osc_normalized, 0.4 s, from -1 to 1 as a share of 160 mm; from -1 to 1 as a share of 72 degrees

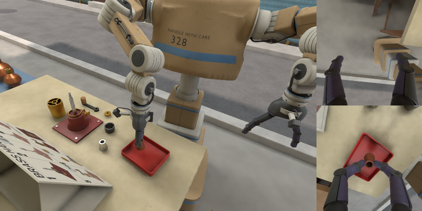R 452 -81 874, 0 0 -100, -97 -26 0, 17, tips 0 -17 145, 0 17 146. L 338 331 955, 0 0 -100, 0 -100 0, 126, tips 0 75 146, 0 -74 147. Base. Camera 842 93 1368, -76 -23 -61, -33 94 6

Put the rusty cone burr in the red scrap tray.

[0.001, -0.010, -0.001, 0.000, 0.000, 0.000, 0.95, 0.000, 0.000, 0.000, 0.000, 0.000, 0.000, 0.000, 0.000, 0.000, 0.000, 0.000, 0.000, -1.00, 0.000, 0.000, 0.000, 0.000, 0.000, 0.000, 0.000, 0.000, 0.000]
